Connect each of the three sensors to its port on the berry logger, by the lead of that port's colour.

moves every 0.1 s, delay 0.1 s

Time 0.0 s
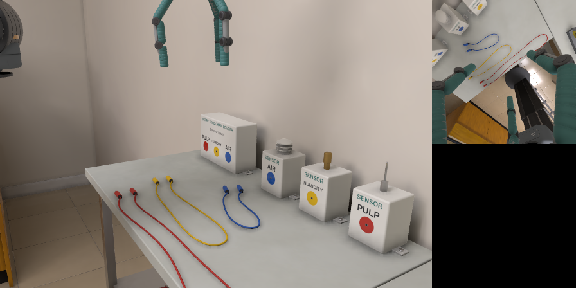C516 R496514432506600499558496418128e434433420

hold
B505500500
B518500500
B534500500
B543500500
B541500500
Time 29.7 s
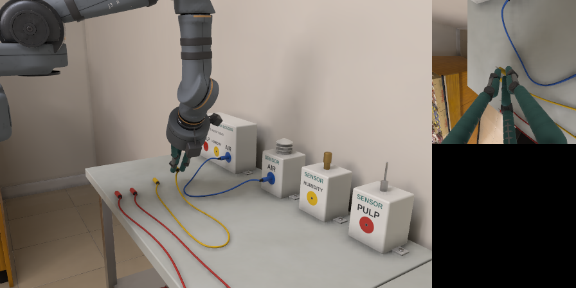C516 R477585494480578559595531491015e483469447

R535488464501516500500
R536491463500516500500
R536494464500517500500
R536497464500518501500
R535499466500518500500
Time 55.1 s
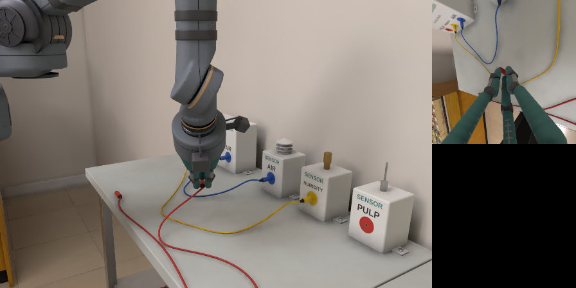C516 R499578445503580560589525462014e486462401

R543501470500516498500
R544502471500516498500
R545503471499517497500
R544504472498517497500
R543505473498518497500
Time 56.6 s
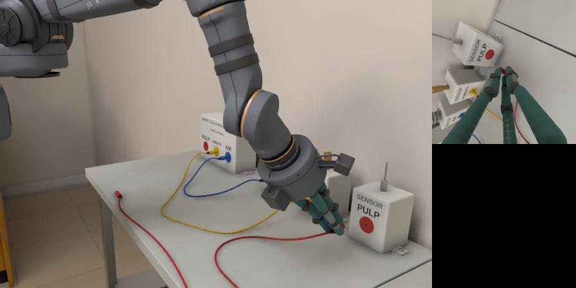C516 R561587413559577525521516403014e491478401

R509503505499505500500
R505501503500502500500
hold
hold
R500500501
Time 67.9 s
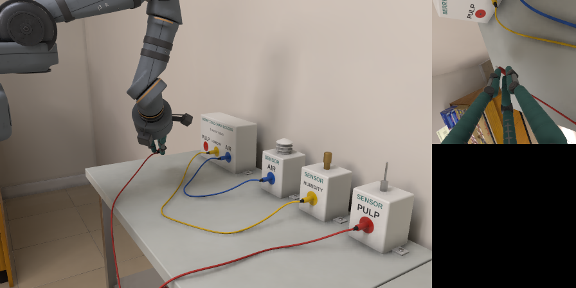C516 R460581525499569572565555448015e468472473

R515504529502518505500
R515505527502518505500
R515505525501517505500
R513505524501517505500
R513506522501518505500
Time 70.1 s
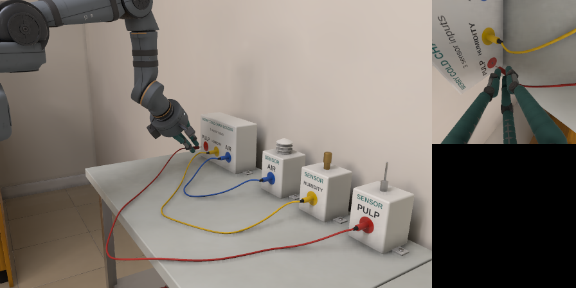C516 R480588551534569564503567426015e448479496

R507500502
R506500503
R505500503
R504500502
hold
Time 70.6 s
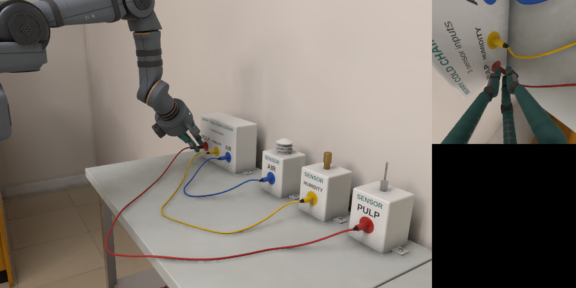C516 R483588553534569563503567425015e449480495

hold
R505499502501501500500
R508499504501502499500
R511498505502502499500
R513497505502502498500
R516496506503503498500
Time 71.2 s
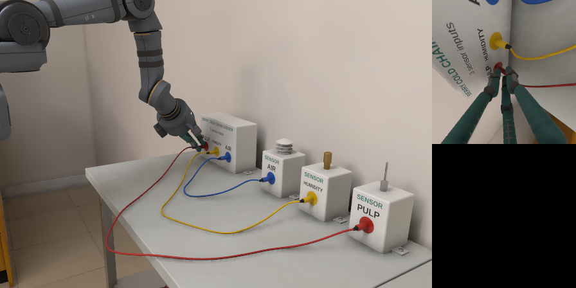C516 R485588554535569564502567426015e450481495

R516496506503503497500
R517496506503503497500
R518495506
R518495506
hold
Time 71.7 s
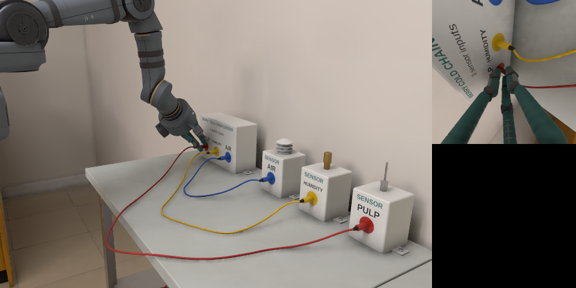C516 R486588554535569564502567426015e450481495

hold
R512497504502502498500
R508498502501501499500
R504499501501500499500
R501500500500500500500
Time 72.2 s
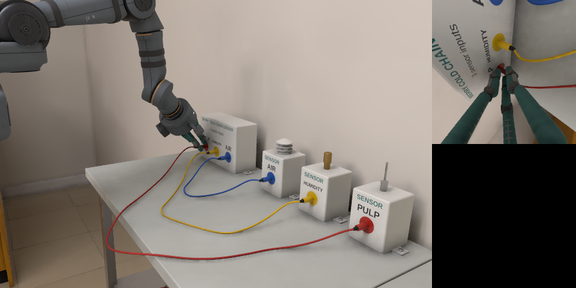C516 R486588554534569564502567426015e450481495

R499501499
R498501499499500500500
hold
hold
R498501498500500500510
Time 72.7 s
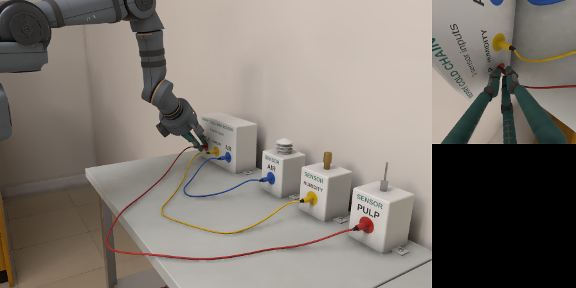C516 R486588554535569563503567426015e450480495

R497501498500500500507
hold
hold
R500500500
R497495496
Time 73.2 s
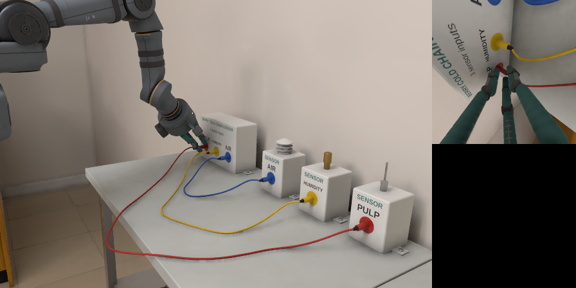C516 R485588554535569563502567426022e450480495

R493488491
R487479487498500500500
R481472485497500499500
R477469485496500498500
R476468487496500497500
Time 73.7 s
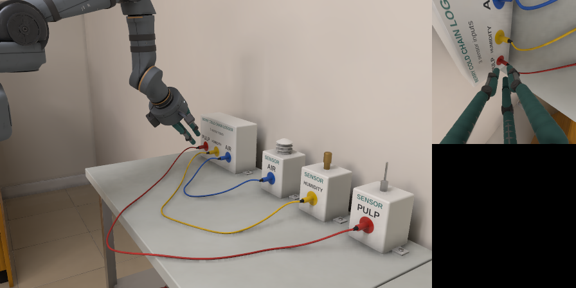C516 R477576547536571561504564423022e444466493

R476467488495501497500
R475468489495501498500
R475469490496501499500
R476471491497501499500
R480476493498500499500
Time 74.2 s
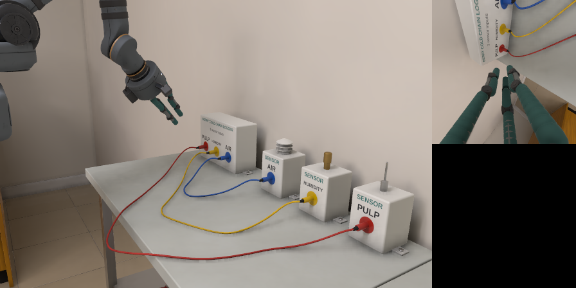C516 R463557540539573555505558419022e425448486

R484482495499500499500
R492489497
R497495499
R499499500499500500500
hold
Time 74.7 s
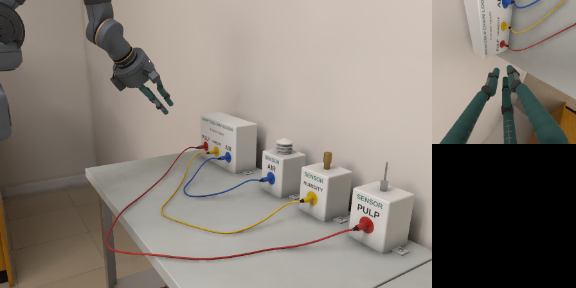C516 R459553538540574554506557418022e417443483

hold
hold
R501500500500500500538
hold
hold
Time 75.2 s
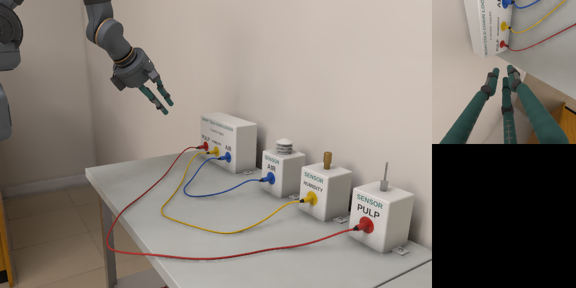C516 R460553538540574554505557418034e417443483

hold
hold
hold
hold
hold
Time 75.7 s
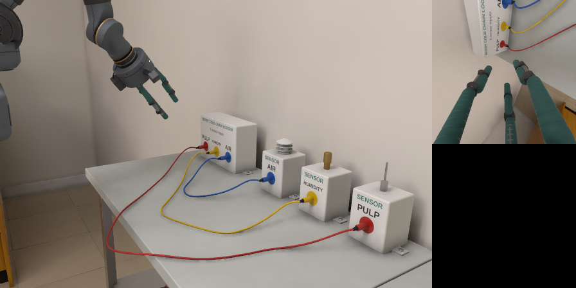C516 R460553538540574554506557418060e417443483

hold
hold
hold
hold
hold
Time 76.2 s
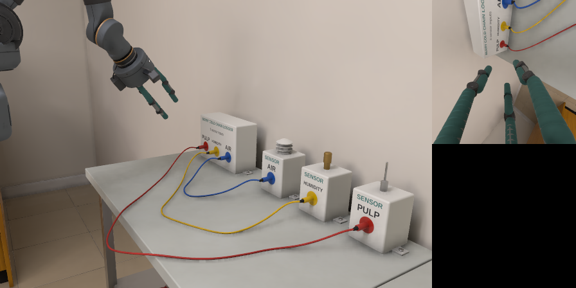C516 R460553538540574554506557418060e417443483

hold
hold
hold
hold
hold
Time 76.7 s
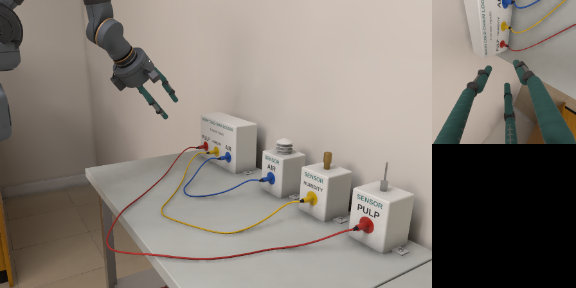C516 R460553538540574554506557418060e417443483

done
